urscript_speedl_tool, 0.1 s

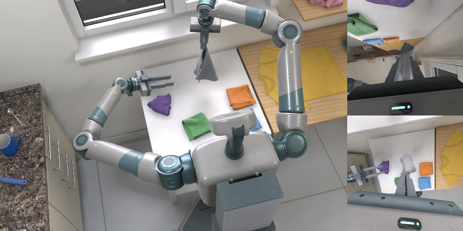R 27 1352 1200, -7 100 6, 100 7 -5, 3. L -146 1558 1165, 90 31 30, -32 0 95, 32. Base. Camera 2536, -7 85 52, 100 8 0

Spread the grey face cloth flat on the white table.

speedl(in_tool([-0.003, 0.003, -0.009, -0.04, -0.07, 0.67]), a=5) # right
rq_move(248) # right
speedl(in_tool([-0.006, 0.002, 0.016, 0.04, -0.03, -0.01]), a=5) # left
rq_move(191) # left
set_base([0.000, 0.000, 0.00])
